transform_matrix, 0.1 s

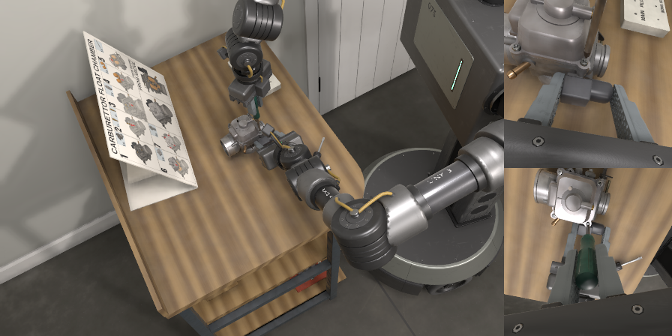R 537 -101 978, 0 0 -100, -75 -66 0, 18. L 523 -86 834, 20 -79 -58, -97 -24 0, 50. Base. Camera 623 654 1989, -3 -50 -86, -96 26 -12
right matrix: 0.658 -0.753 0.000 0.537 -0.753 -0.658 -0.001 -0.101 0.001 0.001 -1.000 0.978; gripper: 0.018
left matrix: 0.140 -0.971 0.195 0.523 -0.559 -0.240 -0.794 -0.086 0.817 0.002 -0.576 0.834; gripper: 0.050
base: 0.000 0.000 0.000

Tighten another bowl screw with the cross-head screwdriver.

right matrix: 0.957 -0.291 0.001 0.537 -0.291 -0.957 -0.001 -0.101 0.001 0.001 -1.000 0.977; gripper: 0.008
left matrix: 0.137 -0.971 0.197 0.523 -0.560 -0.240 -0.793 -0.086 0.817 -0.002 -0.576 0.834; gripper: 0.041
